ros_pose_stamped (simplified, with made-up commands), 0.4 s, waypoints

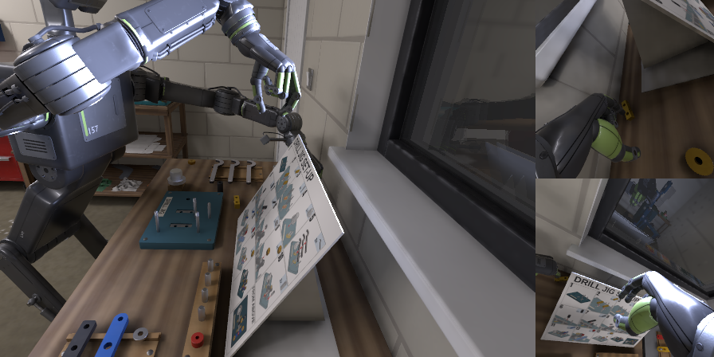R 583 -83 353, 0 0 -100, 100 0 0, 29, tips 15 25 124, 24 69 125, 6 69 125, -10 40 66, -21 39 60. L 652 158 48, 7 7 -100, -70 71 1, 45, tips 15 -5 125, 15 -87 126, 6 -44 74, -10 -40 66, -21 -39 59. Base. Camera 702 -674 478, -18 89 -43, 97 22 6
right_pose: {position: {x: 0.5833, y: -0.0830, z: 0.3528}, orientation: {x: -0.707, y: -0.707, z: 0.001, w: 0.000}}
right_gripper: {position: 0.0291}
right_thumb: {thumb_x: 0.0151, thumb_y: 0.0247, thumb_z: 0.1243}
right_index: {index_x: 0.0237, index_y: 0.0686, index_z: 0.1255}
right_middle: {middle_x: 0.0061, middle_y: 0.0689, middle_z: 0.1253}
right_ring: {ring_x: -0.0097, ring_y: 0.0404, ring_z: 0.0664}
right_little: {little_x: -0.0214, little_y: 0.0393, little_z: 0.0597}
left_pose: {position: {x: 0.6518, y: 0.1582, z: 0.0478}, orientation: {x: -0.377, y: 0.925, z: 0.022, w: 0.045}}
left_gripper: {position: 0.0452}
left_thumb: {thumb_x: 0.0152, thumb_y: -0.0052, thumb_z: 0.1250}
left_index: {index_x: 0.0153, index_y: -0.0873, index_z: 0.1259}
left_middle: {middle_x: 0.0063, middle_y: -0.0436, middle_z: 0.0739}
left_ring: {ring_x: -0.0098, ring_y: -0.0399, ring_z: 0.0659}
left_little: {little_x: -0.0212, little_y: -0.0388, little_z: 0.0591}
base: {forward: 0.0000, left: 0.0000, turn_left: 0.000}

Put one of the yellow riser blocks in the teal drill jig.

right_pose: {position: {x: 0.5834, y: -0.0838, z: 0.3527}, orientation: {x: -0.707, y: -0.707, z: 0.002, w: 0.000}}
right_gripper: {position: 0.0293}
right_thumb: {thumb_x: 0.0152, thumb_y: 0.0244, thumb_z: 0.1245}
right_index: {index_x: 0.0238, index_y: 0.0686, index_z: 0.1251}
right_middle: {middle_x: 0.0060, middle_y: 0.0686, middle_z: 0.1253}
right_ring: {ring_x: -0.0097, ring_y: 0.0407, ring_z: 0.0665}
right_little: {little_x: -0.0210, little_y: 0.0392, little_z: 0.0590}
left_pose: {position: {x: 0.6920, y: 0.1161, z: 0.0378}, orientation: {x: -0.363, y: 0.916, z: 0.066, w: 0.158}}
left_gripper: {position: 0.0463}
left_thumb: {thumb_x: 0.0152, thumb_y: -0.0046, thumb_z: 0.1248}
left_index: {index_x: 0.0153, index_y: -0.0890, index_z: 0.1256}
left_middle: {middle_x: 0.0063, middle_y: -0.0438, middle_z: 0.0749}
left_ring: {ring_x: -0.0098, ring_y: -0.0399, ring_z: 0.0660}
left_little: {little_x: -0.0212, little_y: -0.0388, little_z: 0.0601}
base: {forward: 0.0000, left: 0.0001, turn_left: 0.000}
